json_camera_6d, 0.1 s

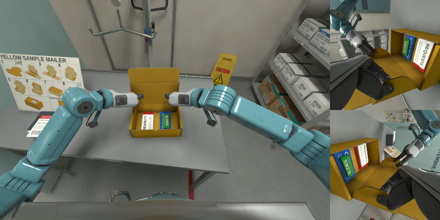R 50 -54 562, -1 -23 97, -100 2 -1, 5, tips 15 33 123, 20 46 124, 4 59 123. L -137 -52 560, -1 -22 97, -100 0 -1, 4, tips 17 -32 123, 22 -45 124, 4 -58 123. Base. Head 0 52. Camera 1452, 0 -62 -79
{"right": {"position": [0.050, -0.054, 0.562], "rotation": [0.015, 0.974, 0.226, -1.000, 0.017, -0.009], "gripper": 0.005, "thumb": [0.015, 0.033, 0.123], "index": [0.020, 0.046, 0.124], "middle": [0.004, 0.059, 0.123]}, "left": {"position": [-0.137, -0.052, 0.560], "rotation": [0.002, 0.975, 0.223, -1.000, 0.004, -0.008], "gripper": 0.004, "thumb": [0.017, -0.032, 0.123], "index": [0.022, -0.045, 0.124], "middle": [0.004, -0.058, 0.123]}, "base": [0.000, 0.000, 0.000], "head": [-0.001, 0.909]}

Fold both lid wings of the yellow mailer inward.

{"right": {"position": [0.049, -0.031, 0.564], "rotation": [0.014, 0.965, 0.261, -1.000, 0.017, -0.008], "gripper": 0.000, "thumb": [0.015, 0.046, 0.119], "index": [0.020, 0.036, 0.120], "middle": [0.004, 0.059, 0.123]}, "left": {"position": [-0.134, -0.027, 0.562], "rotation": [0.004, 0.968, 0.253, -1.000, 0.007, -0.010], "gripper": 0.000, "thumb": [0.016, -0.046, 0.119], "index": [0.019, -0.035, 0.119], "middle": [0.004, -0.057, 0.123]}, "base": [0.000, 0.000, 0.000], "head": [0.000, 0.908]}
